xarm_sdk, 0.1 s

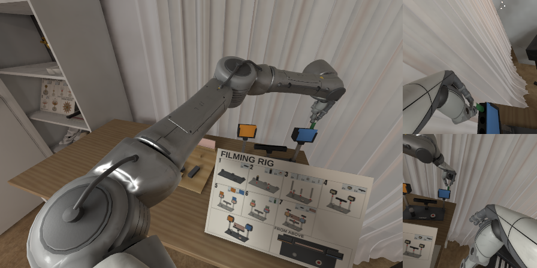R 649 -147 320, -10 28 -95, 98 21 -4, 104, tips 9 -10 133, 25 112 135, 7 113 135, -11 113 131. L 899 158 268, 8 9 -99, -94 34 -4, 1, tips 17 -39 134, 18 -63 135, 7 -48 68, -11 -47 60. Base. Head 46 33. Camera 124 69 585, 58 61 -55, 72 -69 0
right.set_servo_cartesian([648.7, -146.7, 320.2, -177.7, -17.1, 101.7])
right.set_gripper_position(850)
right.move_thumb(8.8, -10.0, 133.1)
right.move_index(24.9, 112.3, 134.9)
right.move_middle(6.5, 112.7, 135.3)
right.move_ring(-11.4, 113.1, 131.3)
left.set_servo_cartesian([898.7, 157.9, 267.5, -177.6, 6.6, -109.4])
left.set_gripper_position(7)
left.move_thumb(16.7, -38.8, 133.6)
left.move_index(17.7, -63.3, 135.0)
left.move_middle(7.2, -48.4, 67.7)
left.move_ring(-10.8, -46.9, 60.0)
base.move(0.0, 0.0, 0.0)
head.move(46.4, 32.8)

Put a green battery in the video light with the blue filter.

right.set_servo_cartesian([648.8, -146.8, 320.2, -177.7, -17.1, 101.7])
left.set_servo_cartesian([899.2, 159.2, 265.1, -177.7, 6.5, -109.0])
left.set_gripper_position(0)
left.move_thumb(17.6, -51.5, 129.6)
left.move_index(19.4, -51.1, 130.8)
left.move_middle(7.2, -48.4, 67.6)
